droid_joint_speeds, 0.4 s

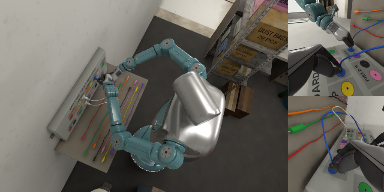R joints 65 44 -96 78 -34 6 41, 585 -195 80, 77 2 -63, -2 100 0, 0, tips 17 36 124, 17 52 124, 7 44 68. L joints 52 2 -58 76 27 -42 -48, 588 -97 190, 79 -1 -61, 1 100 -1, 0, tips 17 -37 124, 16 -53 125, 6 -44 69. Torso joints 419. Base. Camera 225 421 1346, 3 -42 -91, -92 -37 14

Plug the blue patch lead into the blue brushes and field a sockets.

[-0.04, -0.01, 0.06, -0.03, 0.00, 0.02, -0.04, 1.00, -0.001, -0.014, 0.005, -0.002, 0.012, 0.006, 0.000, 0.000, -0.002, 0.02, 0.00, 0.00, -0.03, 0.03, 0.02, -0.02, 1.00, 0.000, 0.000, 0.000, 0.000, 0.000, 0.000, 0.000, 0.000, 0.000, 0.000, 0.001, 0.000, 0.001]
